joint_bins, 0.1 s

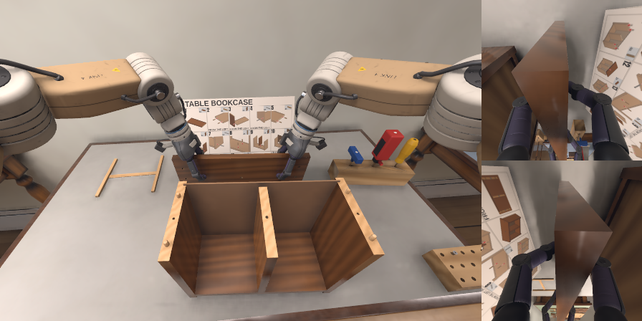R joints 103 8 -114 58 -64 31 -35, 507 -119 154, 0 26 -97, -100 -2 0, 10, tips 0 -11 145, 0 16 146. L joints 102 9 -110 60 -66 27 -33, 503 114 153, 1 -27 -96, 100 2 0, 10, tips 0 11 145, 0 -16 146. Torso joints 495. Base. Head 0 44. Camera 107 0 588, 72 0 -70, 0 -100 0

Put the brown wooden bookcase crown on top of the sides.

130 132 132 136 128 122 131 0 128 128 128 128 128 128 130 130 130 134 128 124 130 0 128 128 128 128 128 128 128 128 128 128 128 128
